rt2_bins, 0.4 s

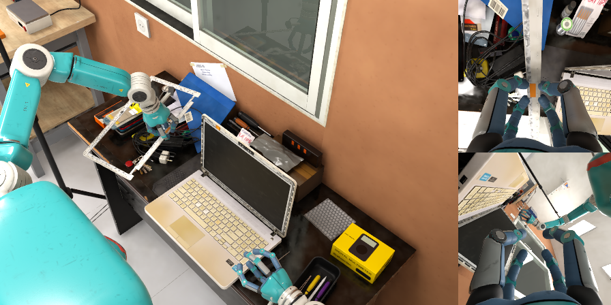R 412 -163 158, 1 100 1, -15 -1 99, 39, tips 0 -26 123, 26 0 123, 0 26 123, -26 0 123. L 550 356 156, 28 -6 -96, 79 -56 26, 23, tips 0 16 121, 21 0 121, 0 -20 122, -17 0 121. Camera -27 -597 1213, 45 51 -73, 73 -68 -2

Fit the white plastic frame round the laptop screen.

0 128 128 128 128 128 128 176 128 128 128 128 128 128 128 128 128 128 128 128 99 117 181 99 113 170 238 128 128 128 128 128 128 128 128 128 128 128 128
